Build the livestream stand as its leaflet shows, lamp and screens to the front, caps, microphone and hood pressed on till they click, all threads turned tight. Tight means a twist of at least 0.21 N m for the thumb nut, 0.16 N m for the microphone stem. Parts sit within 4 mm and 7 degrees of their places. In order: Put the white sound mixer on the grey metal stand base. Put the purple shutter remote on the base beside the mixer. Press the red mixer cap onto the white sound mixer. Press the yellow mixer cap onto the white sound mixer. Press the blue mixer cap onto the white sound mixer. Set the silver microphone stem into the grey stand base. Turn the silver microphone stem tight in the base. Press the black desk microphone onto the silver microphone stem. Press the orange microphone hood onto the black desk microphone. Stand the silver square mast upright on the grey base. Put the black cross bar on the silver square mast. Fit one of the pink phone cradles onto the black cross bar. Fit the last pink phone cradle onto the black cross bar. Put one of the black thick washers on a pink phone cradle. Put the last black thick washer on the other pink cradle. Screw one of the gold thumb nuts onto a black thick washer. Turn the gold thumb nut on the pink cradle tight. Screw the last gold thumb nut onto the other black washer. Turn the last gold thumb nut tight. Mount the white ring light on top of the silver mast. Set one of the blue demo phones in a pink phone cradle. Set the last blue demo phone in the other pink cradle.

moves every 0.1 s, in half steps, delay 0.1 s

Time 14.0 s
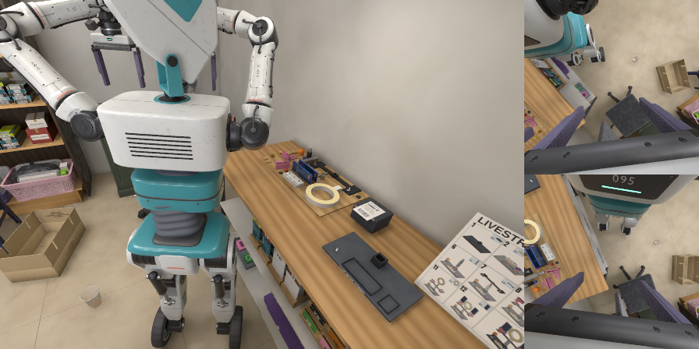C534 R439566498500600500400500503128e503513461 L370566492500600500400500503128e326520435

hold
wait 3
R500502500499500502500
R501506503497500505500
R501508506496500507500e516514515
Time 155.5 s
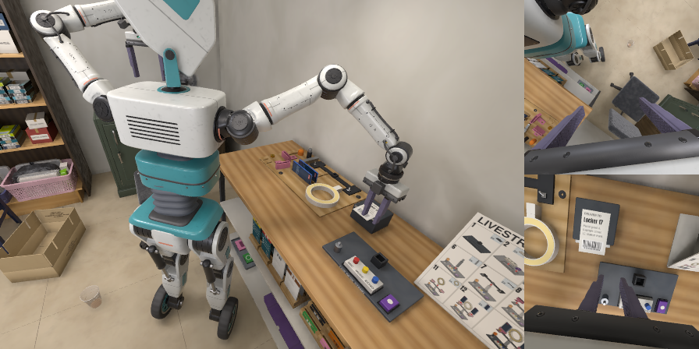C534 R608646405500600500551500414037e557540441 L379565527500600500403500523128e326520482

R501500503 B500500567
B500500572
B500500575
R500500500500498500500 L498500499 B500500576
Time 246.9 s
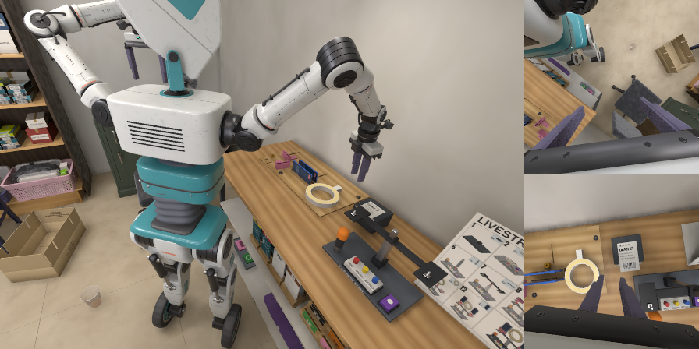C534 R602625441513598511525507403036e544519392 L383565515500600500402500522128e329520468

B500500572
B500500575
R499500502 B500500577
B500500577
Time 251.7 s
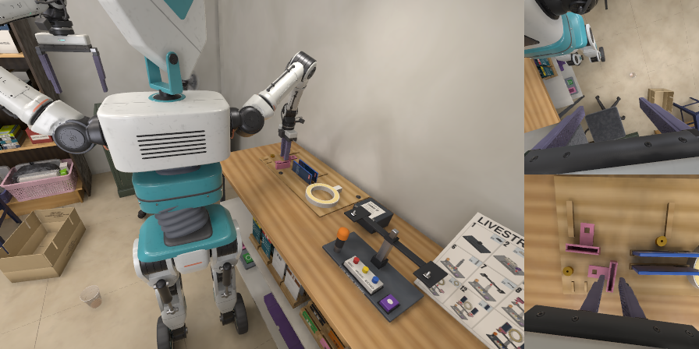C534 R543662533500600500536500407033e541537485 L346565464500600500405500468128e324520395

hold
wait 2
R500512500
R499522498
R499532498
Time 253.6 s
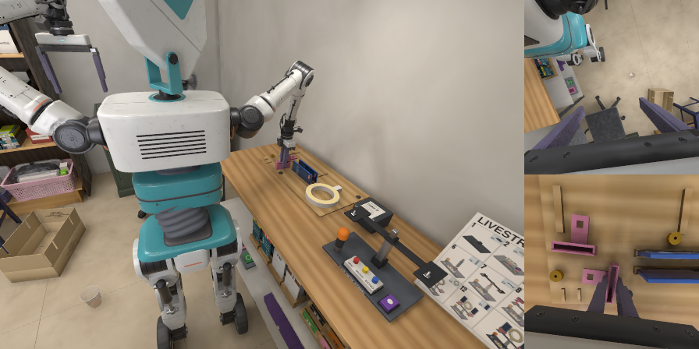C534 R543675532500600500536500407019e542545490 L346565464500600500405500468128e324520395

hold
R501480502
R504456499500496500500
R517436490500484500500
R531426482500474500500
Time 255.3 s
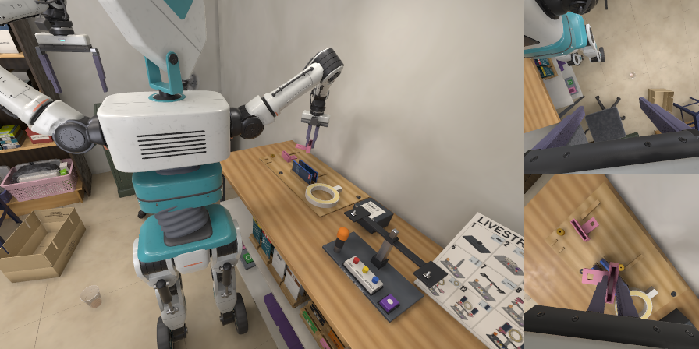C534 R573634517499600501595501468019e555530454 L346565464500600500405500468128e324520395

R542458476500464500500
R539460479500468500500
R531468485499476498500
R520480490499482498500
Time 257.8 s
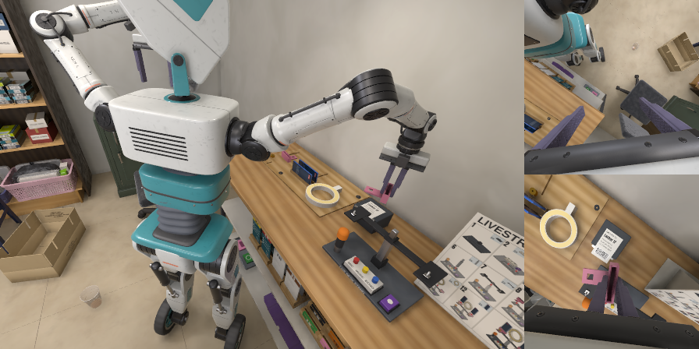C534 R618623405500600501580500440019e558530370 L399565508500600500405500530128e340519464

R499500502 B500500469
L498500499 B500500481
R500500502 B500500493
R499500504
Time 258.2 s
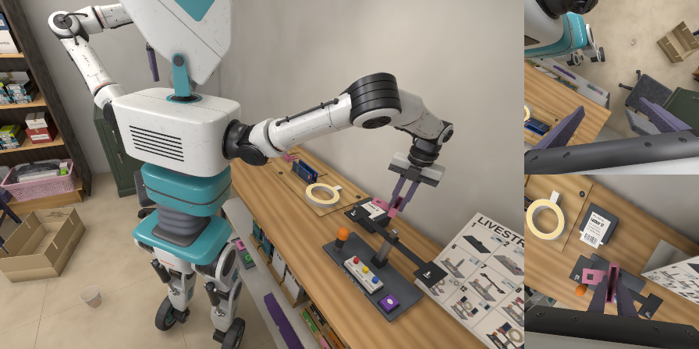C534 R617623390500600500575500434019e554530359 L408565511500600500408500538128e346519474

hold
R500500500
L500500500
hold
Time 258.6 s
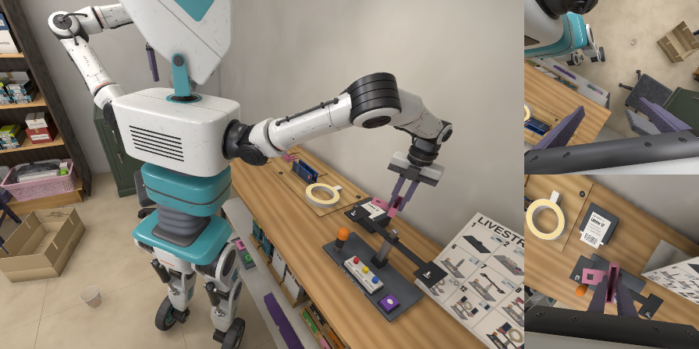C534 R617623391500600500575500434019e554530359 L407565511500600500407500538128e346519474

hold
R504500491500492500500
R508500481500484500500
R511500470500476500500
R515498460500470500500
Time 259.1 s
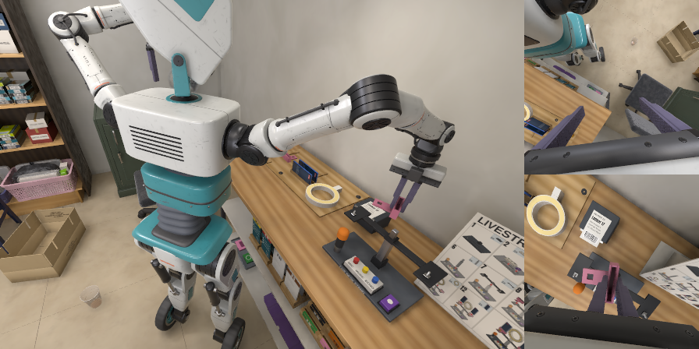C534 R618623389500600500579500439019e554531358 L407565511500600500407500538128e346519474

R518500457500466500500
R518500455498462500500
R519500453498462500500
R519500453500464500500
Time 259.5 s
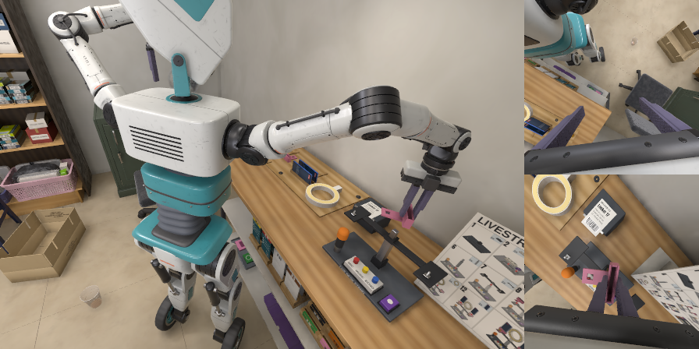C534 R622623380500600500592500461019e554535354 L407565511500600500407500538128e346520474

R518500455500464500500
R518500455498462500500
R519498453498462500500
R519498453500462500500
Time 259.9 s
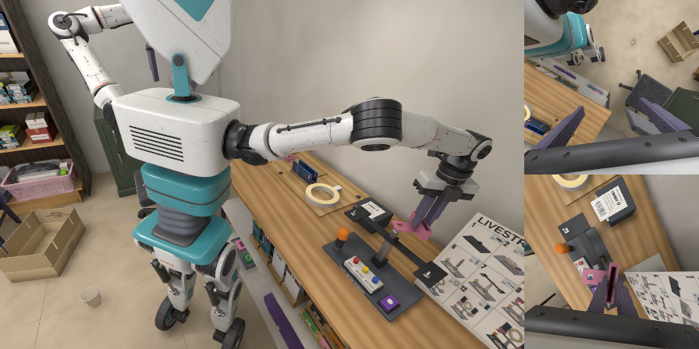C534 R626623369500600500599500489019e555540351 L407565511500600500407500538128e346520474

R518500455500462500500
R518500455498464500500
R518500455498464500500
R518502455500462500500
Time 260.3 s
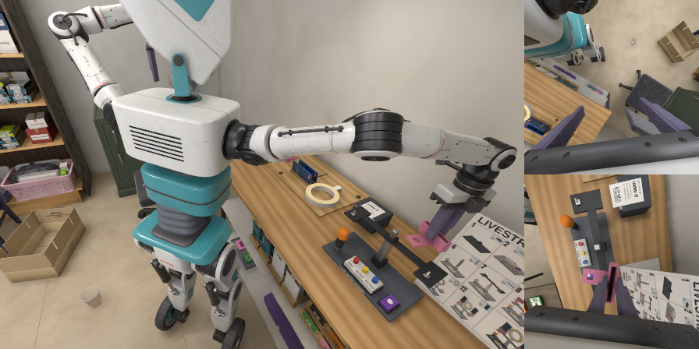C534 R630623359500600500598500518019e556544350 L407565511500600500407500538128e346520474

R518512457500464500500
R517524461498470500500
R511532478498480500500
R504534493
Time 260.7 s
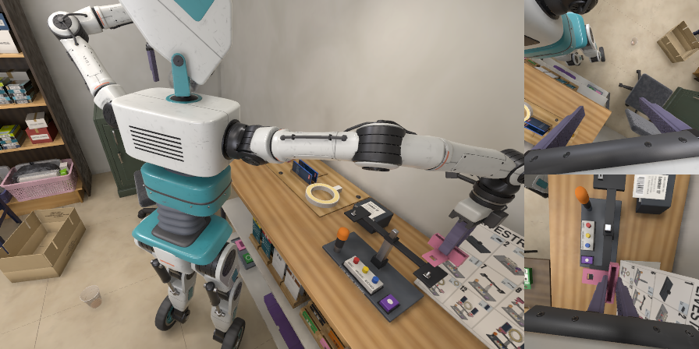C534 R634626350500600500590500543019e559550350 L407565511500600500407500538128e346520474

R500520498
hold
R500500500
hold
hold
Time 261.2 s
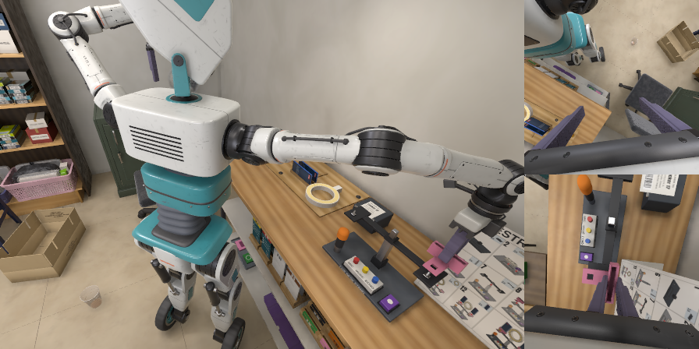C534 R634630348500600500589500546019e560552350 L407565511500600500407500538128e346519474

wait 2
R500502500
R500506500502498498500
R502510500
R502510500
R500512500
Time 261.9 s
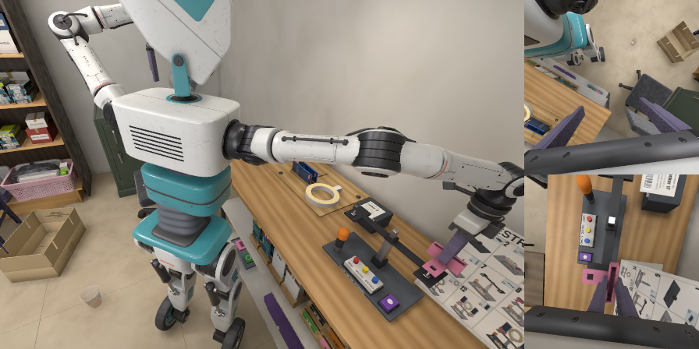C534 R635632348501600501588499547019e560553349 L407565511500600500407500538128e346519474

R500512500
R500510500
R500510500
R500512500
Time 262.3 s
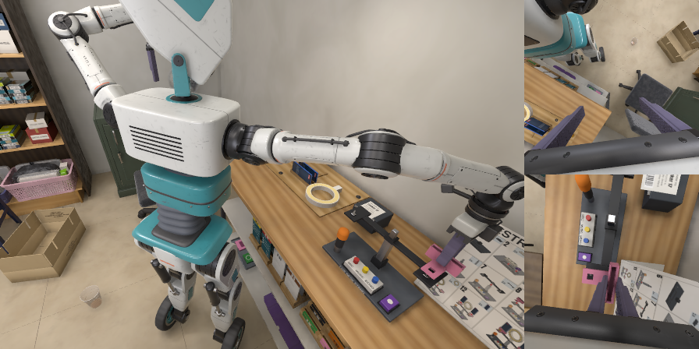C534 R635634348501600501588499547019e560554349 L407565511500600500407500538128e346519474

R500512500
R500510500
R500510500
R500510500
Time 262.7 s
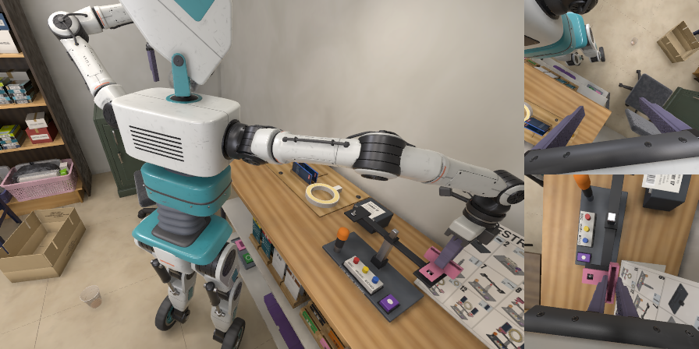C534 R635637349500600501588499547019e561555350 L407565511500600500407500538128e346519474

R500510500
R500510500
R500510500
R500512500
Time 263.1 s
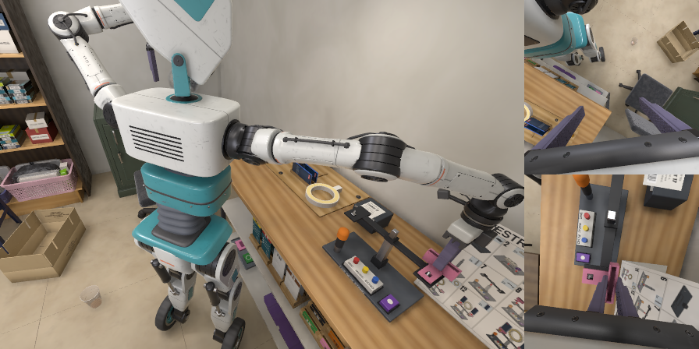C534 R635639349501600501588499547019e561555350 L407565511500600500407500538128e346519474

R500510500504500501500
R500508500505500503500
R500506498503500503500
R500506498503500503500
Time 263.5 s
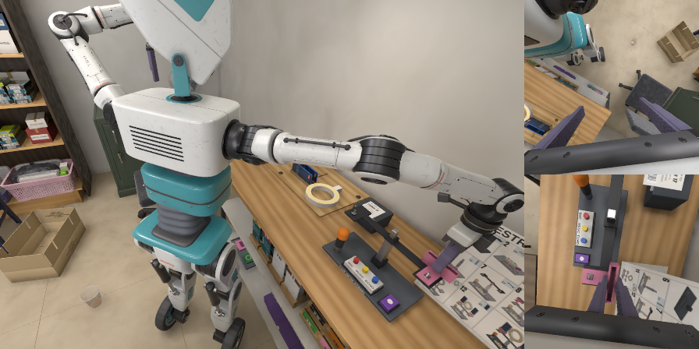C534 R635641349499600503588499547019e562557350 L407565511500600500407500538128e346519474

R500504500
hold
hold
R500502500500500500510
hold
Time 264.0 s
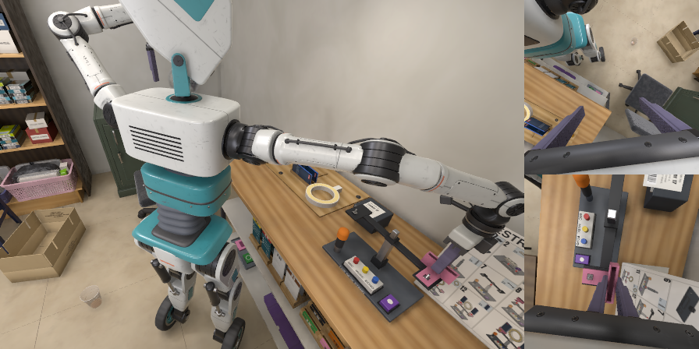C534 R635642348498600505588499547019e563559351 L407565511500600500407500538128e346519474

hold
hold
R500496498
R500478498
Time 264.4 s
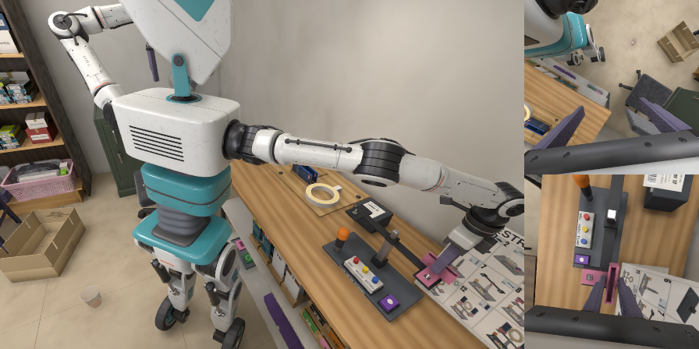C534 R635642348498600505588499547029e563559351 L407565511500600500407500538128e346519474

R500458502500502500500
R499438514500506500500
R497432532500512500500
R493452558498522500500
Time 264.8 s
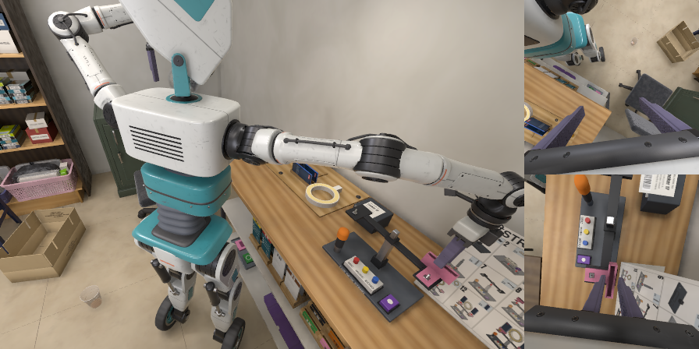C534 R635634350498600505589499545029e562555351 L407565511500600500407500538128e346519474

R490480580498532502500
R490496588498536502500
R493500587500536500503
R492500582500532500500
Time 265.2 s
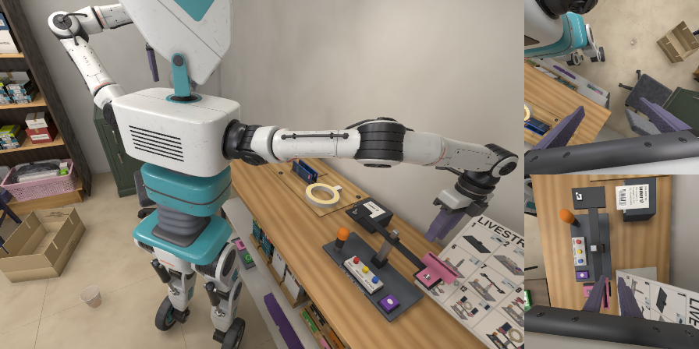C534 R633627365499600503597501525029e560548352 L407565511500600500407500538128e346519474

R492500574500528500500
R495500556500522500500
R496500534500514500500
R498502516502508500500
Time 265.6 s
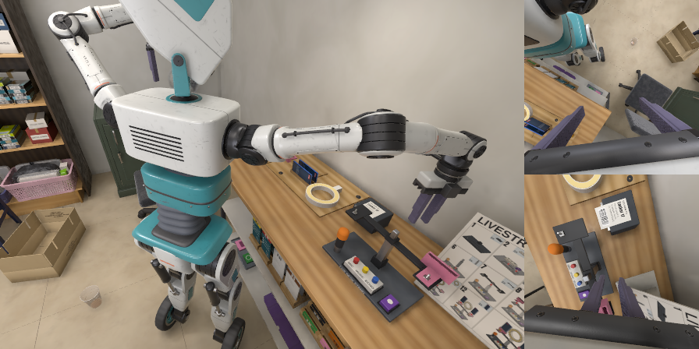C534 R631627381499600502600500503032e562546356 L407565511500600500407500538128e346519474

R501500504502502500500
hold
hold
B500500501
